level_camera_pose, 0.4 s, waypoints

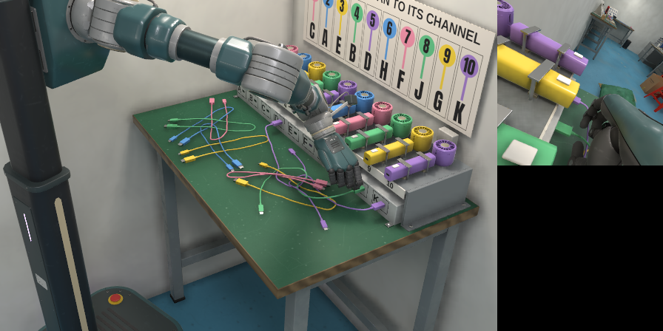R 242 842 1189, 20 98 2, 42 -6 -90, 11, tips 17 28 106, 18 65 108, 6 44 73, -10 41 62, -21 40 56. Base. Camera 892, 0 55 83, 100 0 0
R561710547520598502542494410011t500500500i500500500m500500500r500500500l500500500 B500500500

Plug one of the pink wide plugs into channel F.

R551710553520598500514497401011m501499501r500500503l500500503
